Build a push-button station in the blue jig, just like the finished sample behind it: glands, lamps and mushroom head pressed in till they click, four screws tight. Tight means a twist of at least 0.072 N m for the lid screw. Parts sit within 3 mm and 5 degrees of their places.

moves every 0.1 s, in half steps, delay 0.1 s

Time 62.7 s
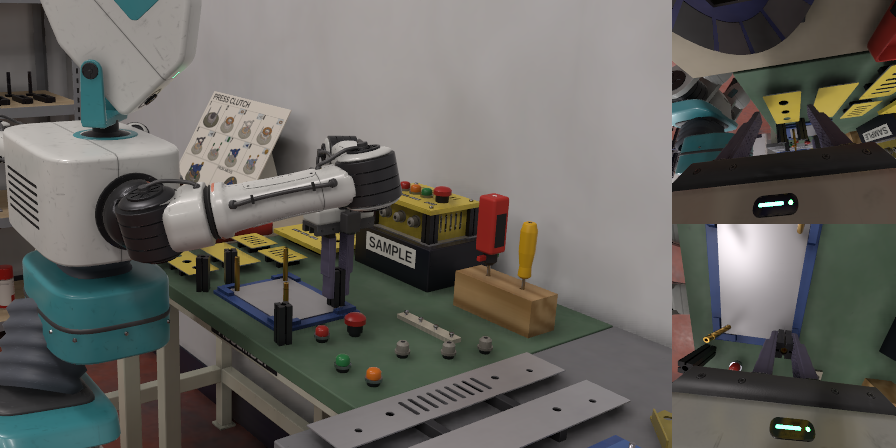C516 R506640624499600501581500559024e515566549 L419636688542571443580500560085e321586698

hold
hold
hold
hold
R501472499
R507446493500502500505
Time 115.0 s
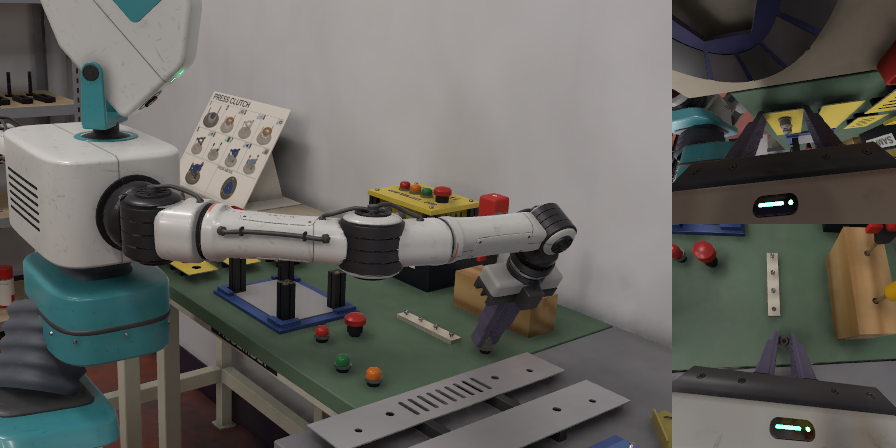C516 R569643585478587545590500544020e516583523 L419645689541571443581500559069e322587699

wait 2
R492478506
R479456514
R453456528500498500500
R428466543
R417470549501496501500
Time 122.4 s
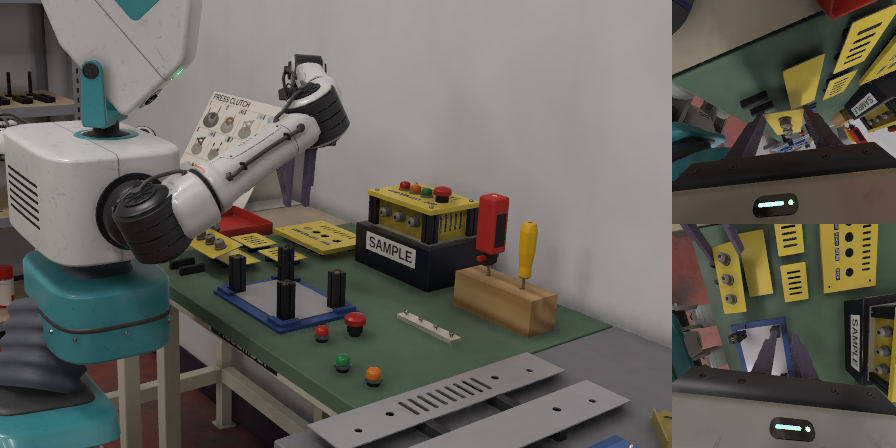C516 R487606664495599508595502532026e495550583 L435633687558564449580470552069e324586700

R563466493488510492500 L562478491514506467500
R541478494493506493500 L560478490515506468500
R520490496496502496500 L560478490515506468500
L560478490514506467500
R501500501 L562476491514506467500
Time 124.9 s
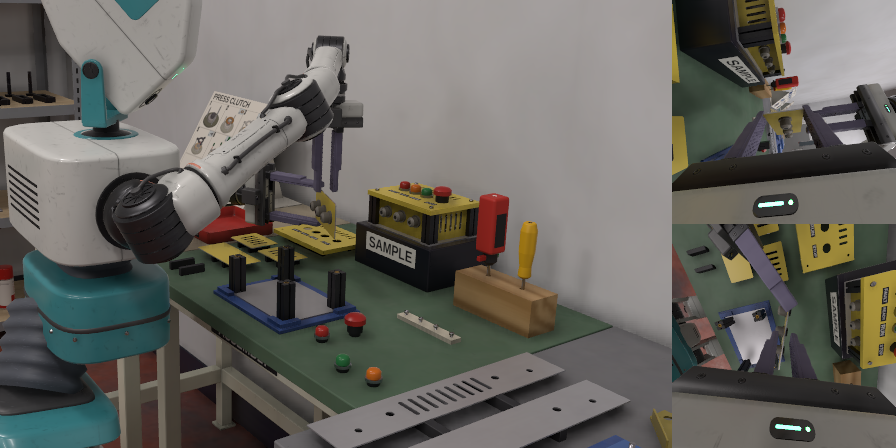C516 R500599662500600500597500526022e489549590 L497610676586500449500400500069e364612711

R500516500499500499500
R501530501
R501530501
R500524500
R497514500
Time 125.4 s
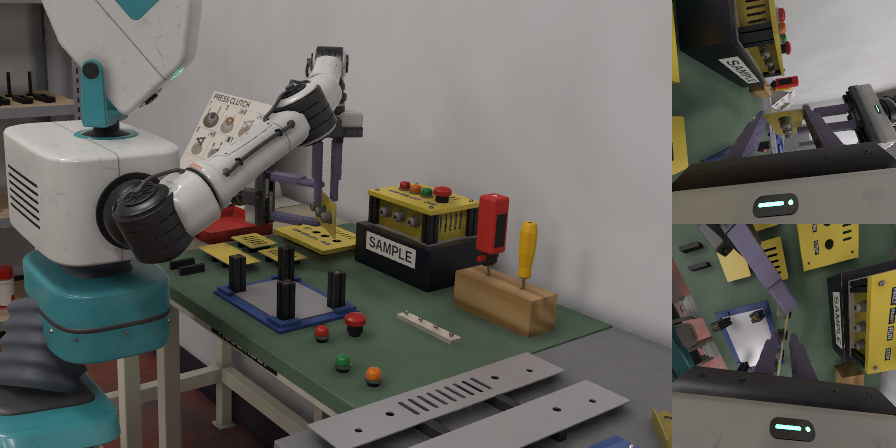C516 R500604662500600500597500526022e490550589 L497610676586500449500400500069e364612711

hold
hold
R500500500500500500478
hold
hold
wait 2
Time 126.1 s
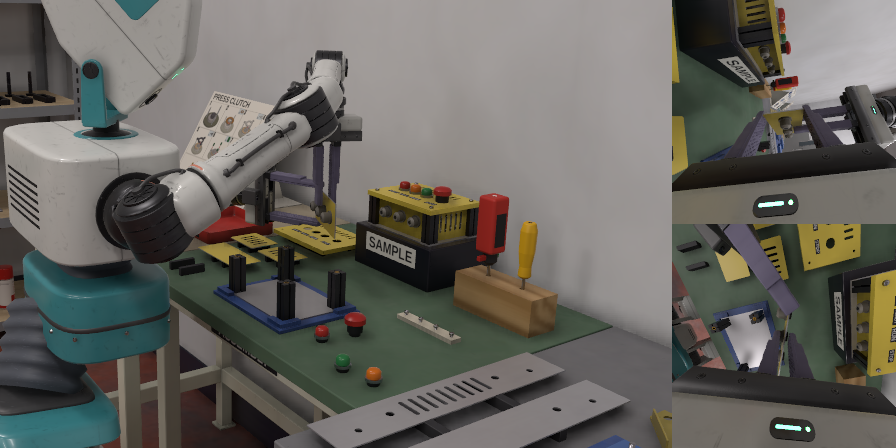C516 R500606662500600500597500525005e491551589 L497609676586500449500400500069e364612711

hold
hold
hold
L500500500500500500515
hold
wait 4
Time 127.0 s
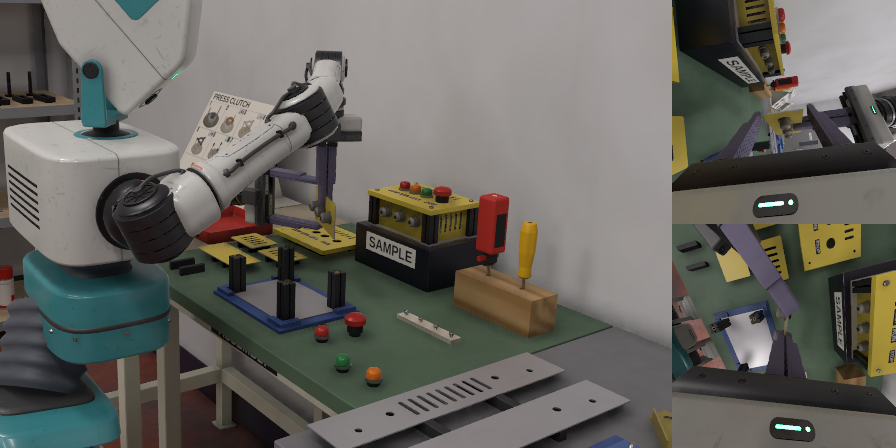C516 R499606662500600500597500526002e491551589 L497609676586500449500400500084e364612711

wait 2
R485500484500498500500 L478502512500498503500
R467502465500494500500e523476456 L456504525500496508500e452492497
R451504447500490500500 L457510523501492517500e450474501
R442506436500488500500 L470518516498486526500e458442511
R439508431499486501500 L477522514499482531500e467426513
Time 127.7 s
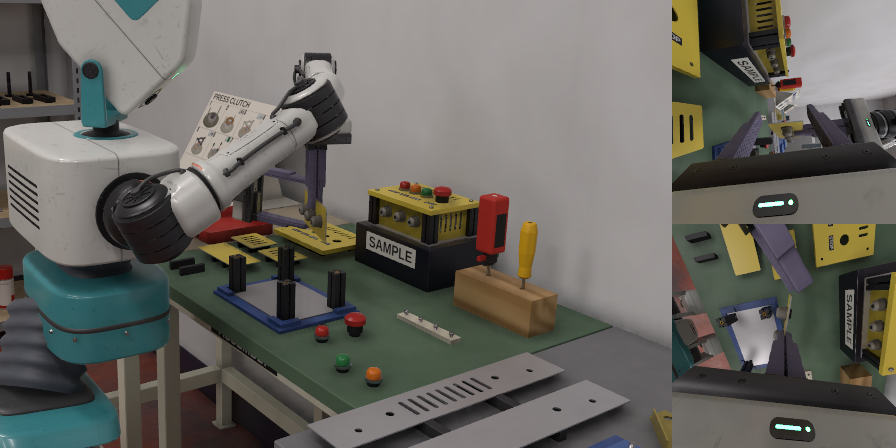C516 R493607655501600500595499530002e495547581 L490611680588506452507400500084e356609711

R437508429499486501500 L474522514499482531500e472422510
R437510429499484501500 L471520514499484531500e476432505
R443512429499480501500 L471520514499484531500e480448501
R457514431499476501500 L471522514497482533500
R470516438499474501500 L471522514497482533500
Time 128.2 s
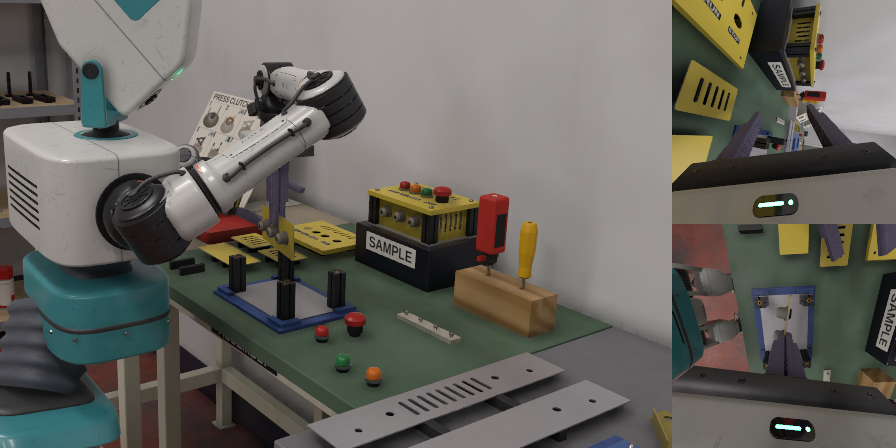C516 R476610636501600500590499544002e501543565 L483617684589532467535407505084e348590713

R482514454497478503500 L472522516497482533500
R491510471499484501500 L471522517497482533500
R496506486 L470520516499482531500
R500500497500498500500 L471518514499482531500
L469520513499484531500
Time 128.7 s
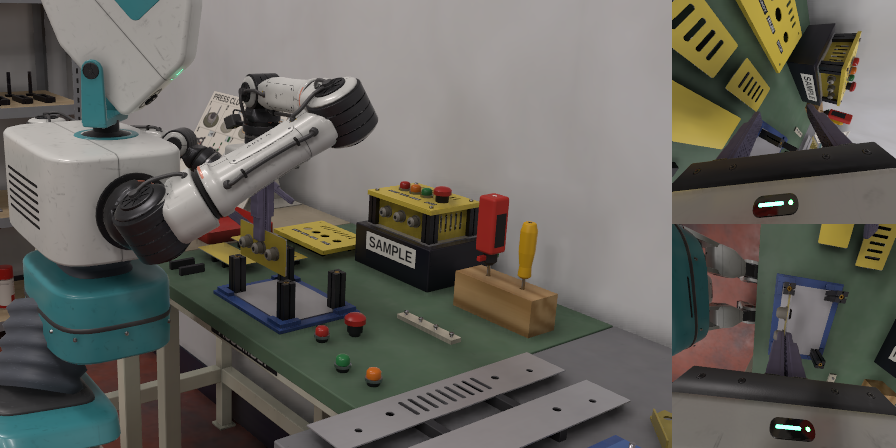C516 R471614625501600500581499559002e505544558 L474622688580558481560422515084e347586713

L467522513499484531500
L467520513499482531500
L468518511497482533500
R500500500 L468518511497484533500
L465518512499484531500
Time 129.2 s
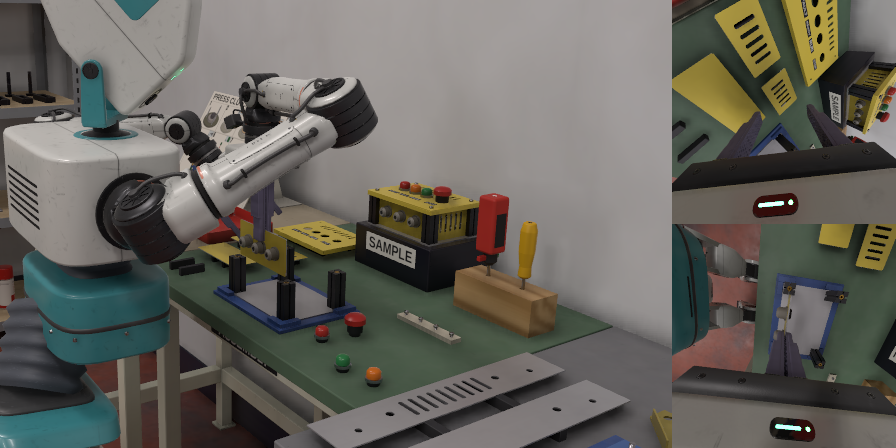C516 R471614625500600500580500559002e505544558 L465628692561579492577443528084e352584715

L465518512499482531500
Re500500500 L465518512499482531500e534486507
L465518512499484531500
L465516512499484531500
L464516510499484531500
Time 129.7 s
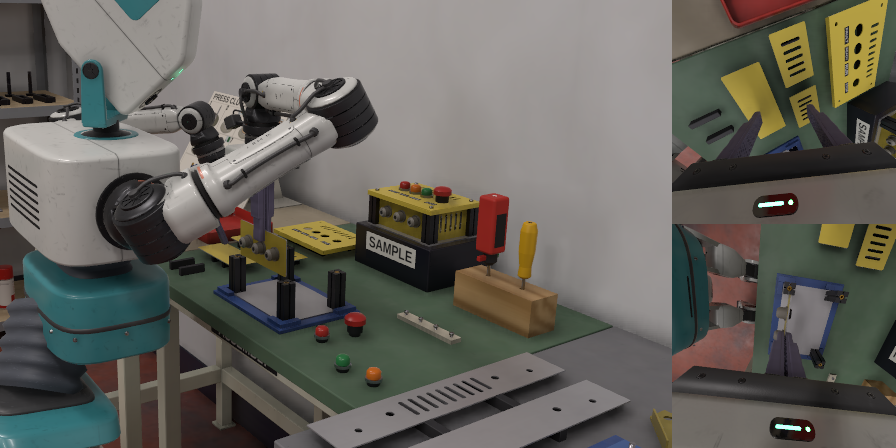C516 R471614625500600500580500559002e505545558 L456633695536593498585468543084e360581716

L464514510500482533500
L467512510499482531500
L468512509499484528500
L475510507498488523500
L483506504499494516500
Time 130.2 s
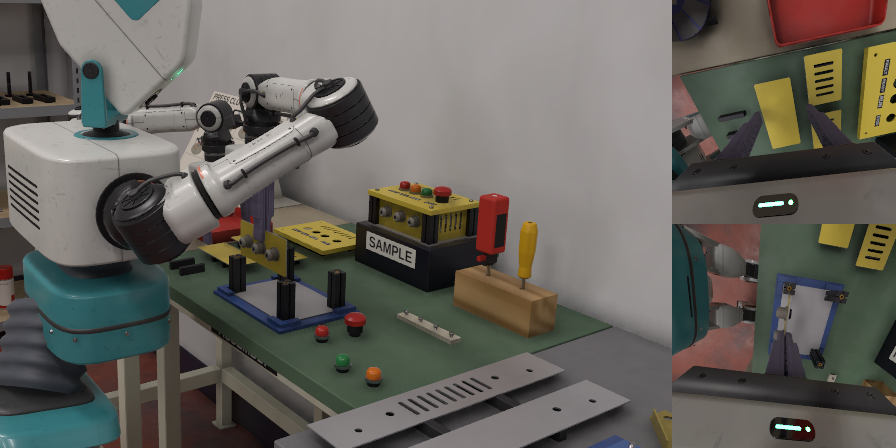C516 R471614625500600500580500559002e505545558 L446637698507600500582494557084e369580717

L493504502500498508500
hold
L500500500
hold
hold
R496504502499500501500
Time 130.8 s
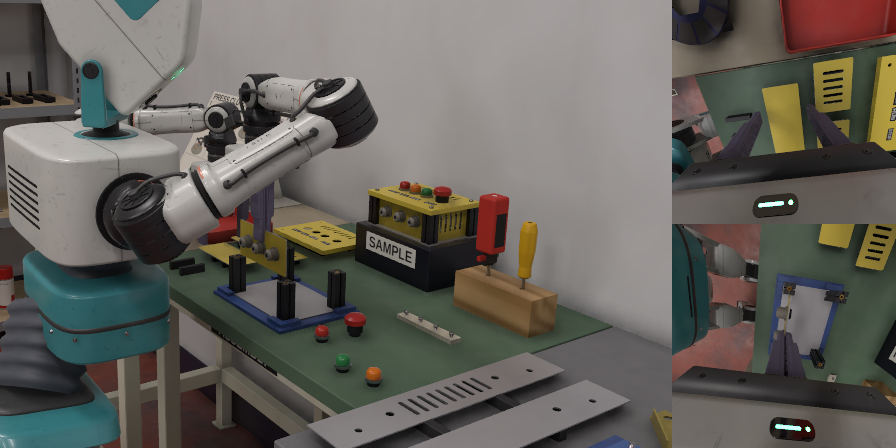C516 R471614625500600500580500559002e505545558 L444637698499600500581501559084e372580717

R494510503
R496512502
R500510500
R500506500
hold
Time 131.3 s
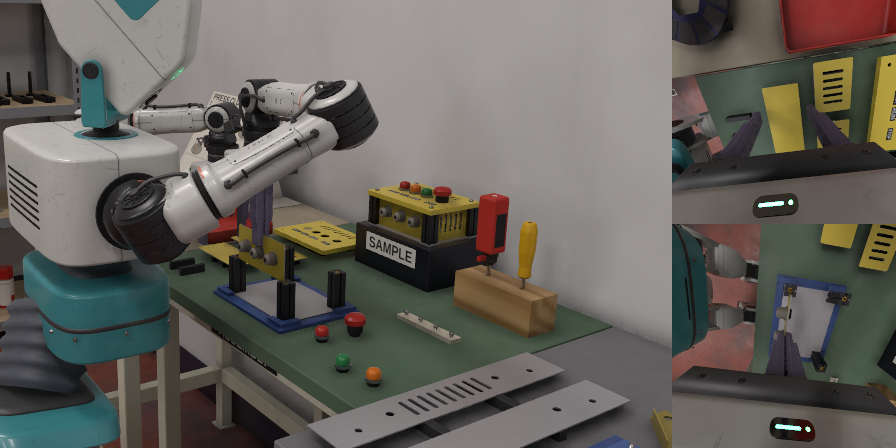C516 R471616625500600500580500559002e505546559 L444637698500600500581500559084e372580717

hold
hold
R501520499
R501544499 L500504500
R500556500 L497520500
R499556499 L494534503501498499500
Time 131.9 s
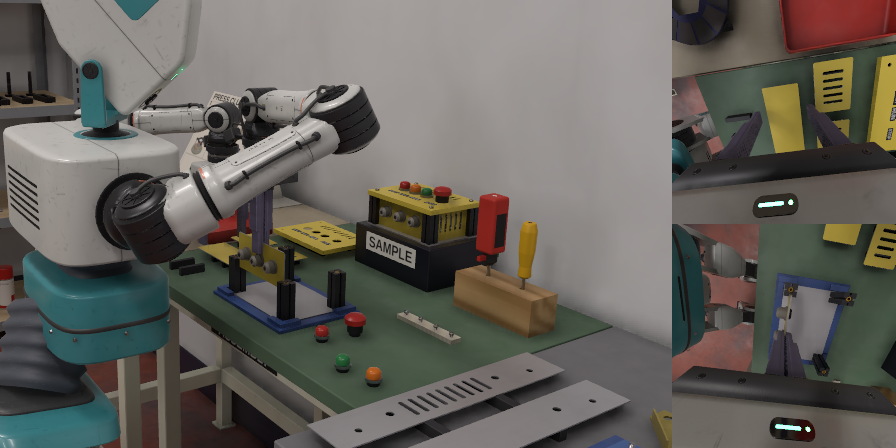C516 R471621625500600500580500559002e506548560 L444638698500600500581500559084e372580717

R500546500e505514507 L494536503
R500534500e503508506 L499530501
R500516500e500502503 L500516500
R500504500
hold
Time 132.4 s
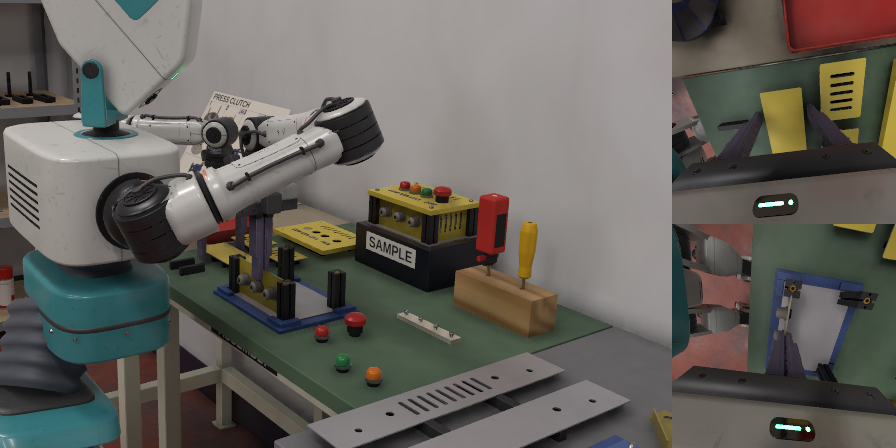C516 R471633625500600500580500559002e508552562 L443646699500600500580500560084e370583717

R500498500500500500515 L500500500500500500460
L500500500500500500460
L500500500500500500460
hold
hold
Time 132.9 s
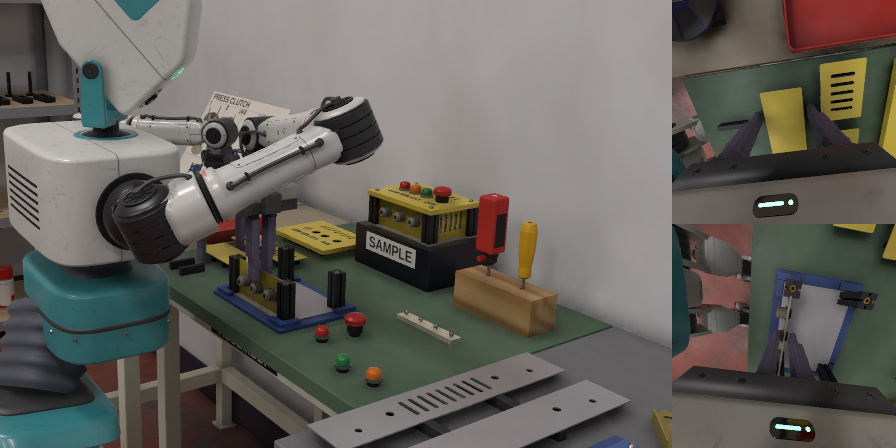C516 R471633625500600499580500559017e508552562 L443646699500600500580500560081e370583717

L500500500500500500460
L500500500500500500490
L500500500500500500490
L500500500500500500490
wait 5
R499476501500498500500 L501474496499500501500
R497454506500492500500 L501452490494498503500
R496448510500482500500 L504454474486494509500e528480499
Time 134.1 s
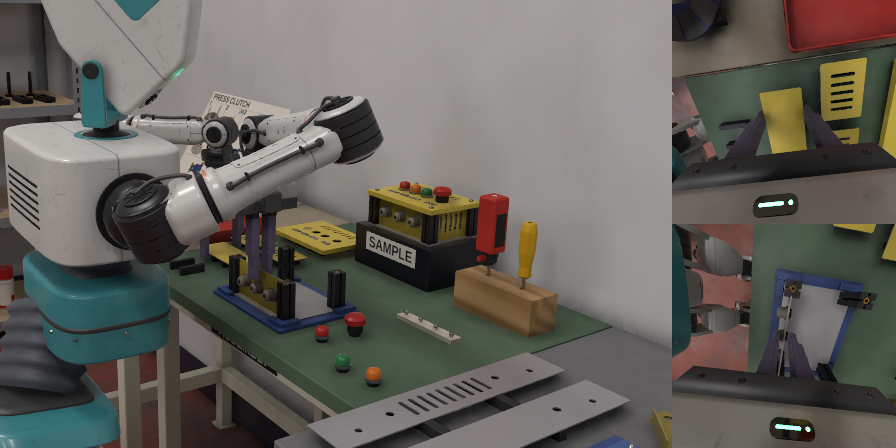C516 R470631625500600499580501560017e507551561 L443644698500600500580500560069e371582717

R494452516500472500503 L508466461475490515500e540482498
R495454520500468500500 L508472456473490518500e540492498
R495454520500468500500 L506472454473490518500
R492454520500468500500 L508472453473490518500
R492456520500468500500 L508472453473488518500
